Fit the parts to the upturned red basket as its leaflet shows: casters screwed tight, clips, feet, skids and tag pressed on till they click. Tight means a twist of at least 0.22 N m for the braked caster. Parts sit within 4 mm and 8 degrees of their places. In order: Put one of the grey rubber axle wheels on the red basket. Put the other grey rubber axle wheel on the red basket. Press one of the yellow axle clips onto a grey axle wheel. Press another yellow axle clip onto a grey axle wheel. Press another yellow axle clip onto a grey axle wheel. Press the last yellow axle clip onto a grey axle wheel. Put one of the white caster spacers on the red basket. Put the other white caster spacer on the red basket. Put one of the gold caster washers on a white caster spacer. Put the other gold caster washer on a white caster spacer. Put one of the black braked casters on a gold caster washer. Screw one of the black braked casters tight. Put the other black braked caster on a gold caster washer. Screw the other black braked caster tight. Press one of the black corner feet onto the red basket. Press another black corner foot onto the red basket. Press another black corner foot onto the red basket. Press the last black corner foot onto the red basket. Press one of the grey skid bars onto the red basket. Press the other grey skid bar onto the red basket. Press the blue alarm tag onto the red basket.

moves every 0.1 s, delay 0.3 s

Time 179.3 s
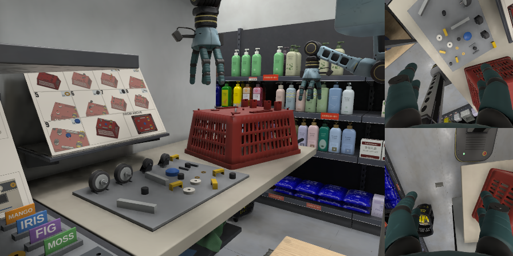C510 R636523581500600500428500430112t519434631i519566631m481566631r481434631e688493533 L504503448500600500474500596112t519566631i519434631m481434631r481566631e544416388

B503525463
B502522468
B502519473
B502515478
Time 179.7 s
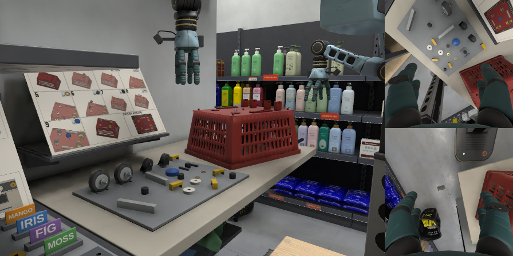C510 R640523573500600500419500441112t519434631i519566631m481566631r481434631e686493518 L491503459500600500487500599112t519566631i519434631m481434631r481566631e523416394

B501512483
B500508489
B500504494
hold
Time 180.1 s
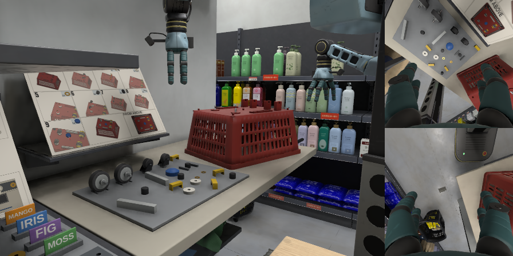C510 R642523568500600500415500447112t519434631i519566631m481566631r481434631e683493509 L485502466500600500495500600112t519566631i519434631m481434631r481566631e510416399

hold
hold
hold
hold
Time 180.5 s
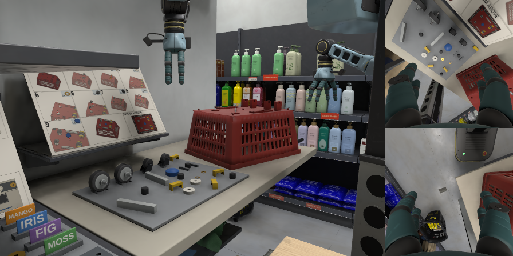C510 R643523566500600500414500449112t519434631i519566631m481566631r481434631e682493506 L484502467500600500496500600112t519566631i519434631m481434631r481566631e507416401

hold
hold
hold
hold
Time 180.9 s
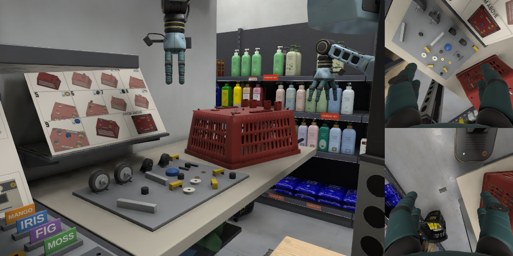C510 R643523567500600500414500449112t519434631i519566631m481566631r481434631e682493506 L484502467500600500496500600112t519566631i519434631m481434631r481566631e507416401

R501503500 L502502500
R501508499e500508500 L501507499e500508500
R501515499e500516500 L501514499e500515500
R501521499e500523500 L501521499e500523500
R501527500e500525499 L502527500e499526501
R502531500e501525498 L502531500e498528501
